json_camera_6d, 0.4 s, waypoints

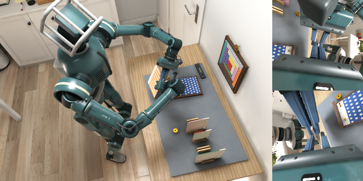R 128 -18 1262, -34 0 94, 92 21 33, 22. L 144 -57 1240, -30 92 26, -92 -21 -34, 3. Base. Camera 1237, -11 -56 -82
{"right": {"position": [0.128, -0.018, 1.262], "rotation": [0.193, -0.978, 0.074, 0.920, 0.206, 0.332], "gripper": 0.022}, "left": {"position": [0.144, -0.057, 1.240], "rotation": [0.255, 0.340, -0.905, -0.919, -0.207, -0.336], "gripper": 0.003}, "base": [0.000, 0.000, 0.000]}

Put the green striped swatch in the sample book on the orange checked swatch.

{"right": {"position": [0.130, -0.018, 1.255], "rotation": [0.193, -0.978, 0.073, 0.921, 0.207, 0.331], "gripper": 0.030}, "left": {"position": [0.147, -0.062, 1.245], "rotation": [0.283, 0.317, -0.905, -0.912, -0.205, -0.356], "gripper": 0.000}, "base": [0.000, 0.000, 0.000]}
